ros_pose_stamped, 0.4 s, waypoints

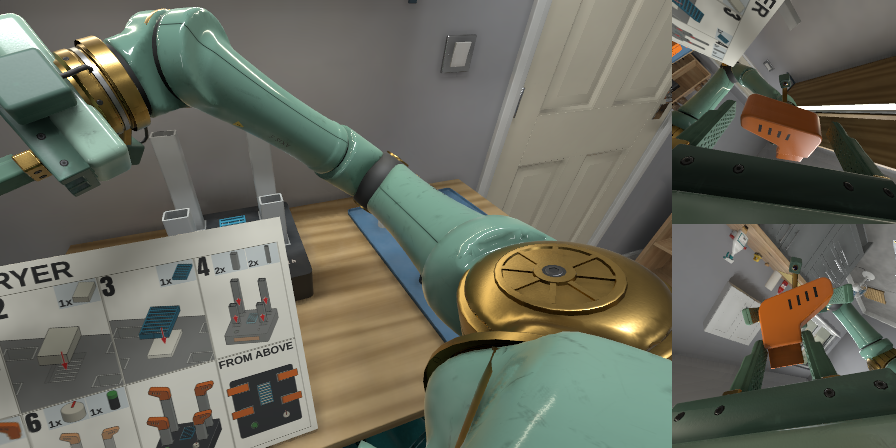R 462 -67 406, 19 97 -18, -65 -2 -76, 43. L 479 -34 361, 0 -100 4, 65 3 76, 110. Base. Head -58 36. Camera 146 -75 489, 42 -69 -59, -85 -52 0
right_pose: {position: {x: 0.4623, y: -0.0673, z: 0.4056}, orientation: {x: -0.695, y: 0.329, z: 0.159, w: 0.619}}
right_gripper: {position: 0.0429}
left_pose: {position: {x: 0.4790, y: -0.0344, z: 0.3609}, orientation: {x: 0.649, y: 0.243, z: -0.250, w: 0.676}}
left_gripper: {position: 0.1100}
base: {forward: 0.0000, left: 0.0000, turn_left: 0.000}
head: {pan: -1.018, tilt: 0.630}

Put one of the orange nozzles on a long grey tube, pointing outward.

right_pose: {position: {x: 0.4623, y: -0.0671, z: 0.4057}, orientation: {x: -0.695, y: 0.329, z: 0.159, w: 0.619}}
right_gripper: {position: 0.0330}
left_pose: {position: {x: 0.4791, y: -0.0345, z: 0.3613}, orientation: {x: 0.651, y: 0.241, z: -0.248, w: 0.676}}
left_gripper: {position: 0.0700}
